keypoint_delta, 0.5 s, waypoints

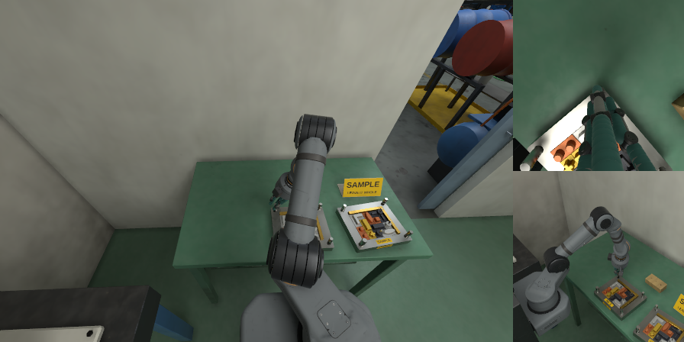R 83 796 555, -29 95 13, -7 -16 99, 19. Base. Camera 1695, 0 72 70, 100 0 0

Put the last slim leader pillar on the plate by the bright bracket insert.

R500508501499498509501502487 B500500500
